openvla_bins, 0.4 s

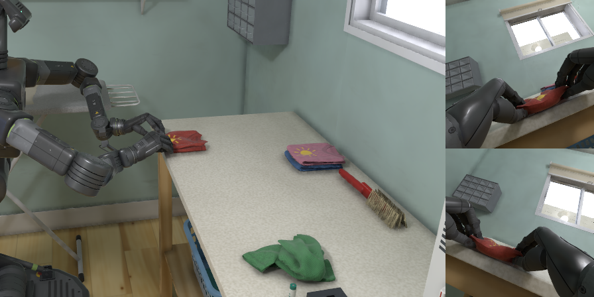R -195 -6 1868, 60 20 77, 53 -82 -20, 4, tips 15 36 126, 21 57 127, 4 53 128, -13 47 122, -28 49 110. L -227 -52 1971, 84 54 3, -54 82 20, 3, tips 15 -35 126, 22 -52 126, 4 -52 126, -13 -47 122, -28 -49 109. Base. Camera 1638, 3 -91 -40

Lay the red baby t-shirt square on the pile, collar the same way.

128 127 127 127 127 130 0 129 134 125 128 125 127 128 127 127 128 128 128 128 128 128 128 126 127 128 127 129 0 129 122 125 127 131 126 128 129 127 128 128 128 128 128 128 128 128 128
